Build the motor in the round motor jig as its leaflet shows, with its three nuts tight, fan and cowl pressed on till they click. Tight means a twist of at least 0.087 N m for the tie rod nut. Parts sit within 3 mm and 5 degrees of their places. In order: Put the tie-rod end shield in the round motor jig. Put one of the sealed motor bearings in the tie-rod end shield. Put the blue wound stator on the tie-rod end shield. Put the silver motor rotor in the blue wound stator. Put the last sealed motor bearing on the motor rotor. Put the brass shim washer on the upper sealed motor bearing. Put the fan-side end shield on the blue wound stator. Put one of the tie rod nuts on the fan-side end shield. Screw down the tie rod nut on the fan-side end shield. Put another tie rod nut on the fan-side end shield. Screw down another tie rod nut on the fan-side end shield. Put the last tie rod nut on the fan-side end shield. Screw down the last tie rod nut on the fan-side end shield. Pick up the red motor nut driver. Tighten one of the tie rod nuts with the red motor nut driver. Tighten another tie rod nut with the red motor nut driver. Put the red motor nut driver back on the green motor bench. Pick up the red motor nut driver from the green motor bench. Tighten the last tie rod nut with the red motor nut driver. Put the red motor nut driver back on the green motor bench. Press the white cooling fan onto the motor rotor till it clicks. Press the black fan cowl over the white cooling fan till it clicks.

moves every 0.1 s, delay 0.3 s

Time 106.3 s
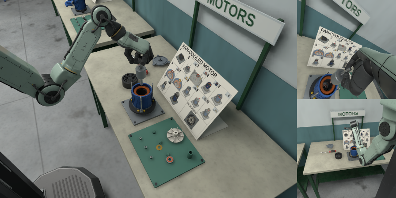C546 R488639435505600499599495491000t523543629i525567631m508554575r486551567e400634391

R499525499
R499525499
R499525500
R500521500
R499517500
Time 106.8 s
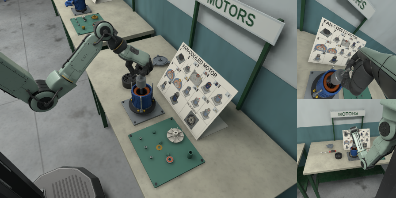C546 R488654434504600499599495491000t523543629i525567631m508554575r486551567e394637386

R499508499
hold
hold
hold
R500499500
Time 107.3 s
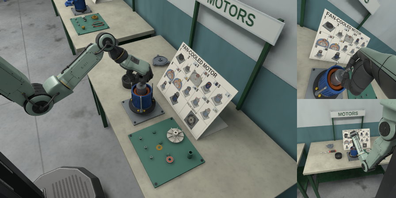C546 R488662434505600499599495491000t523543629i525567631m508554575r486551567e391638384

R501501500
R501501500
R500501500500500499500
R499500500
R499500499
hold
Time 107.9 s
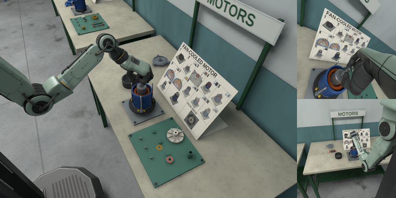C546 R488664434505600499599495491000t523543629i525567631m508554575r486551567e391639384

hold
hold
R499497500
R499498500
R499503500
R500509500
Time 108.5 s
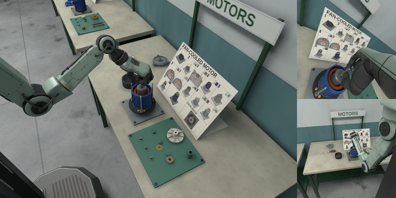C546 R488665434505600499599494491000t523543629i525567631m508554575r486551567e390639384

R500513500
R499513499
R499510499t503520488i505478484
R499508499
R499506500
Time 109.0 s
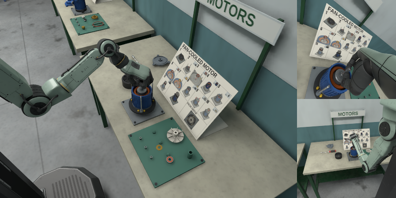C546 R488671434505600499599495491000t523543629i525567631m508554575r486551567e389639383

R499504500
R500501500
hold
hold
R499501500t501511495i502488493
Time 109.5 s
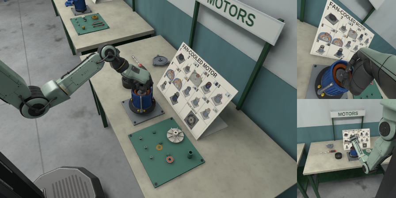C546 R488675434506600499599494491000t523543628i524567631m508554575r486551567e388640382

Rt499500500i500499500
Rt500499500i500501500
hold
R500501499t500499499i500500499
Rt500499500i500500499
Rt500495500i499505500m500500501r500500501
Rt500492501i499509499m500499506r500498506
Rt500494500m500498509r500499506
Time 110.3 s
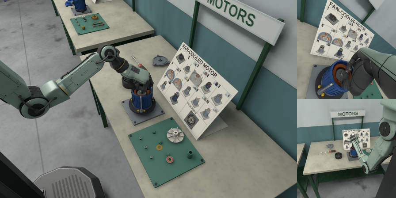C546 R488675434506600500599494491001t523541628i524569631m508554575r486551567e388640382

Rt500499500i500503499m500498509r501499506
R500496500m500500507r501499506
R500489500m500501505r501499505
R500482500r500499504
R500476500500500502500m500500502
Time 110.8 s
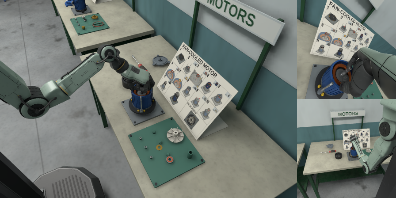C546 R488675434506600499599494491010t523535629i523577630m508552585r486550574e388640382

R500469500500500503500
R501463500500500503500r500500501
R501464500500500503500
R501472500500500503500
R500483500
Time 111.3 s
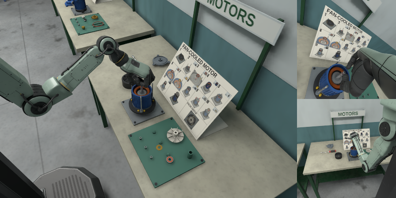C546 R488662434503600500600497491009t523536629i524577630m508552589r487548579e393638385

R500493500
R500499500
hold
hold
hold
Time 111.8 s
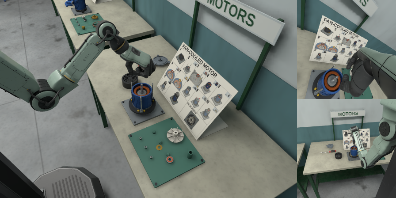C546 R488652434500600500600500491009t523536629i524577630m508552589r487549580e397636388

hold
R501500500
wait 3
R503504491500499500500t499496500i499504500
R507508481t500492501i499507500
R511513471500498500500
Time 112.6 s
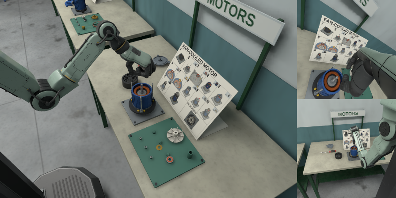C546 R488652434500600500600500491009t523536629i524577630m508552589r487549580e397636388

R515516462500497500500t500496500
R518519455500497500500
R519520451500497500500
R519521450500497500500
R519521450500497499500
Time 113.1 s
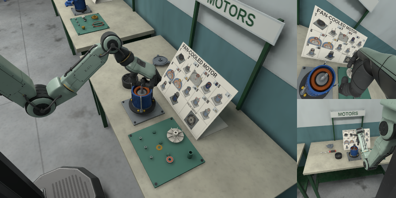C546 R495659417500600500600500495020t522529629i523584630m508552589r487549580e395638379

R519521450500497499500
R519521450500497499500
R519521450500497499500
R519520451500497499500
R520520451500497499500
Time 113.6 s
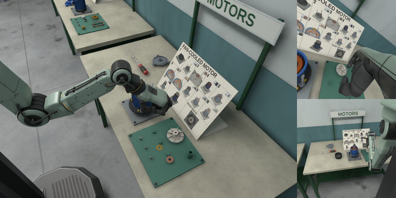C546 R506671389499600500600501502020t522529629i523584630m508552589r487549580e395639370

R520520451499497499500
R518519455499497499500
R515516461500497499500
R511512471
R508508480499499500500
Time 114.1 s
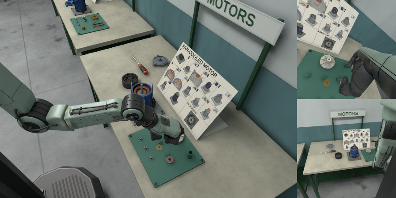C546 R517682363500600500600500508020t522529629i523584630m508552589r487549580e402637362

R504504491
hold
hold
hold
R499508502
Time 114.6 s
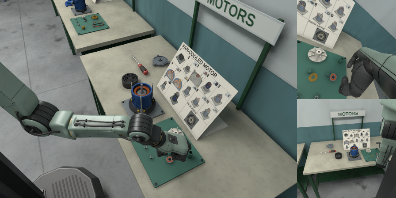C546 R520686353500600500599500510020t522529629i523584630m508552589r487549580e406635359

R499517503
R499527505
R500531507
R499528507500500499500
R499522505
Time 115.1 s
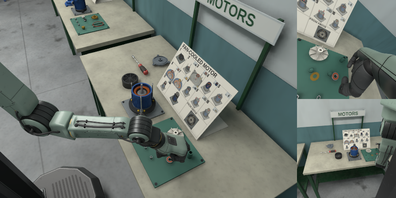C546 R520693355499600500599501510020t522529629i523584630m508552589r487549580e406635359

R499516503
R500512501
R500510500
R500509500
R500505500
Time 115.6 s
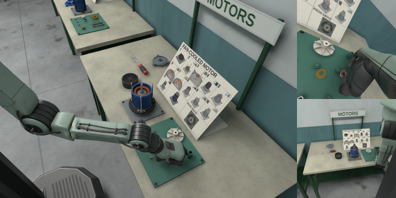C546 R520705357500600500599500510020t522529629i523584630m508552589r487549580e406635360

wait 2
Rt500502500i500499500
Rt500505500i500495500
hold
Ri501495500
Ri501495500
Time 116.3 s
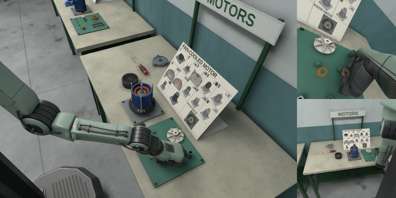C546 R520707357500600500599500510019t522530629i523583630m508552589r487549580e406635360

Rt500497500i500498500
Rt500499499r500500499
Rt501502498i500499499m500500497r500500497
Rt500504499i500497499m500500496r500500496
hold
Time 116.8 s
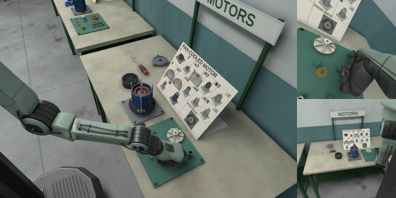C546 R520707357500600500599500510014t522532629i523577630m508552589r487549580e406635360

Rt500504499i501495499m500500496r500500497
R500500500t500505498i501494498m500500496r500500497
R500498500i501493498m500500496r500500497
R500495500t500506497i501492497m500500496r500500497
R500492500t500507497m500500497r500501497
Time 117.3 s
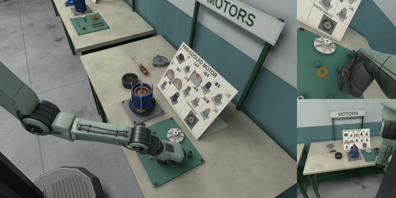C546 R520707357500600500599500510013t522533629i523578630m508552584r487549575e406635360

R500489500m500500497r500501497
R500485500
R500478500m500501498r500501498
R500473500
R501475500
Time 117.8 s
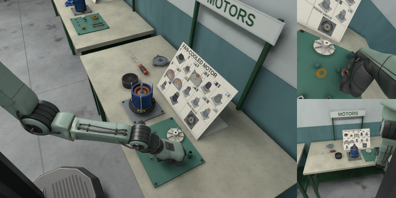C546 R520703357501600500599500510013t522533629i523577631m508552579r487550570e405636360

R500482500m500501498r500501498
R500490500
hold
hold
hold
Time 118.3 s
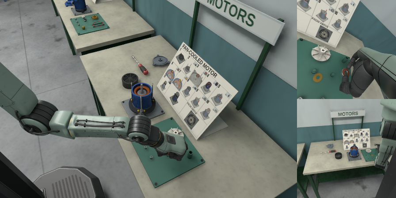C546 R520691357501600500599499510013t522533629i523577631m508554576r487551568e405636360

R496495510
R492491521500501500500
R486486534500502500500
R482482544501503500500
R480478550501504500500
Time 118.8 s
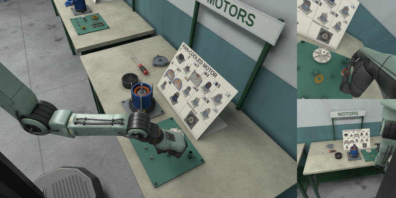C546 R518689361500600500600500510013t522533629i523577631m508554575r487551567e403637362

R479477553501504500500
R478478554501504500500
R478478554501504500500
R478477554501503501500
R479476554501503501500
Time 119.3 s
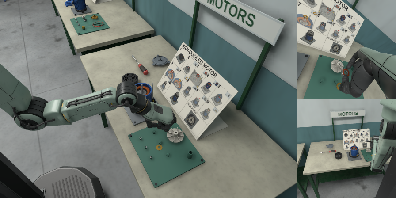C546 R507678388502600501600498502013t522533629i523577631m508554575r487551567e393640369

R479477555502504500500
R479478554502504500500
R480479551501503501500
R482482547501503501500
R486489536
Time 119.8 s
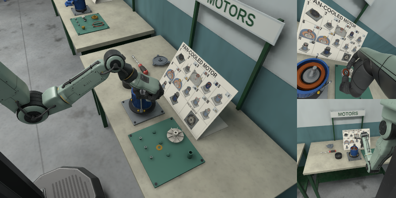C546 R495665418503600503600497495013t522533629i523577631m508554575r487551567e391640377

R491494524501501500500
R495498512
hold
R500500500500500501500
hold
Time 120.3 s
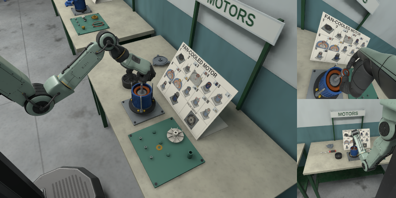C546 R488660435503600504600497491013t522533629i523577631m508554575r487551567e392638384

hold
R500506500
R500511500
R500511499500500499500
R500509499
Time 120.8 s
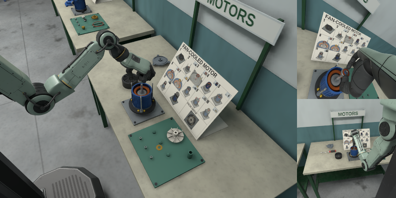C546 R488661435502600504600498491013t522533629i523577631m508554575r487551567e393638384

R500507500
R500505501
R500506500t499505498i501493497
R500507500t500503498i501495498m500500501r500500501
R500507500m500500502
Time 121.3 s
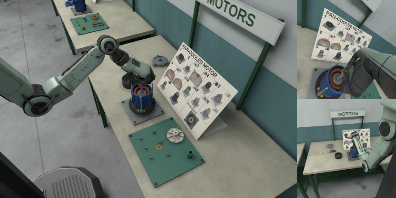C546 R488665435503600504600498491013t522533629i523577631m508554575r487551567e391639383

R500507500m500499502r500500502
R500506500499500500500m500499502
R500505500
hold
hold
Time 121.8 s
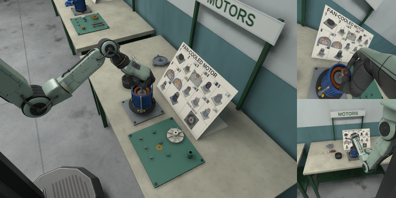C546 R488669435503600503600498491013t522533629i523577631m508553578r487551569e390639383

hold
R500506500
R500512500
R499513500
R500510500
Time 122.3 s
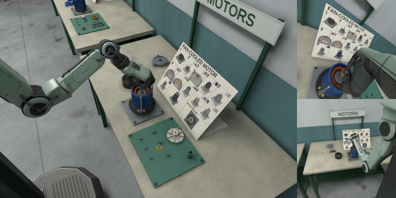C546 R488671435503600503600497491013t522533629i523577631m508553578r487551569e390639382

R500508499
R500506499
hold
hold
Rt500502499i501496499r500499501
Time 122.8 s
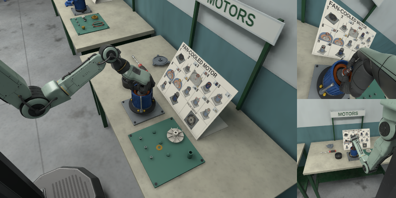C546 R488676435503600503600498491013t522533629i523577631m508553578r487551569e389640382

R500500500t500501500i500499500r500500501
Rt500499500i500501500r500501500
Rr500501499
Rt500498500i500502500
Rt500498500i499503500m500500502r500499501
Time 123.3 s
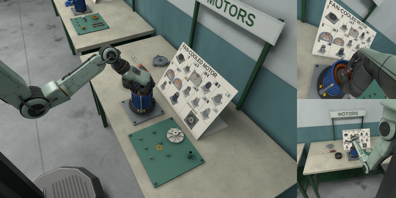C546 R488677435503600503600497491014t522532629i523578631m508553578r487552569e389640382

Rt500498500i499504500m500499506r500498505
Rm500500507r500499506
R500499500m500500507r500499507
R500493500i500500499m500500505r500499506
R500486500m500500504r500498504
R500478500r500499502
R500472500499500501500
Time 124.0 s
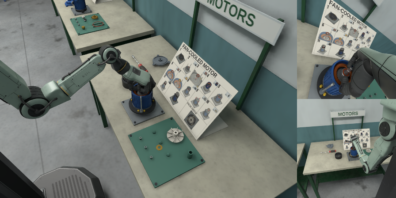C546 R488676435503600503600497491018t522530629i523582631m508553586r487550576e389639382

R500466501498500502500
R500463501498500502500
R501468501498500502500
R501477500
R500488500
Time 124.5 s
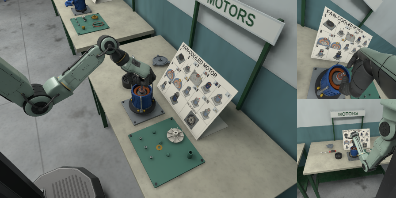C546 R488661435502600502600498491018t522530629i523582630m508553589r487548579e394638385

hold
hold
hold
R503505490500501500500i500501500
R506511479500502500500
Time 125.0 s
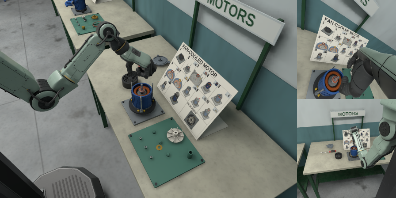C546 R488653435500600500600500491018t522530629i523582630m508553589r487548579e397636388

R510518466500504500500
R513522456500505500500
R514526450500506500500
R515528448500507499500
R515529447499507499500
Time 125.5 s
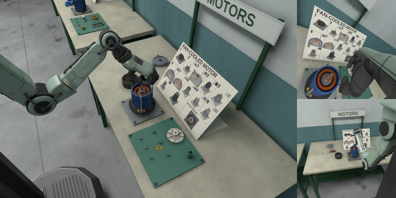C546 R492660421500600500599500486018t522530629i523583630m508553589r487548579e394638381

R515529446499507499500
R515529446499506499500
R515528446499506499500
R515526449499506498500
R513524455500506498500
